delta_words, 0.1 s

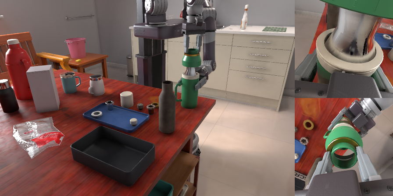R 206 217 1018, 0 100 1, 97 0 24, 50. L 195 390 1006, -63 22 -74, -76 0 65, 87. Base. Camera 1252, -1 41 91, 100 3 0

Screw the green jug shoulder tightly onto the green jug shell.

R down 29 close 9 L right 0 tipaway 0 close 14
